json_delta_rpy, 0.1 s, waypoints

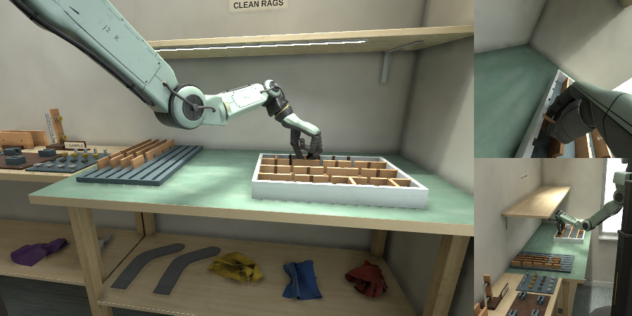R 777 218 50, 5 -2 -100, 82 -56 6, 4, tips 19 44 149, 31 66 150, 8 67 150, -13 46 71. Base. Camera 255 -464 295, 35 89 -28, 93 -37 -2

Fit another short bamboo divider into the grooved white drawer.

{"arm": {"position": {"x": 0.1, "y": 0.0, "z": 0.9}, "rotation": {"roll": -0.3, "pitch": 0.5, "yaw": 0.4}, "grip": 0.02, "thumb": {"thumb_x": 0.0, "thumb_y": -1.1, "thumb_z": 0.1}, "index": {"index_x": 0.0, "index_y": 1.0, "index_z": 0.0}, "middle": {"middle_x": 0.1, "middle_y": 1.1, "middle_z": 0.1}, "ring": {"ring_x": 0.0, "ring_y": -0.1, "ring_z": 0.9}}, "base": {"forward": 0.4, "left": 0.0, "turn_left": 0.0}}
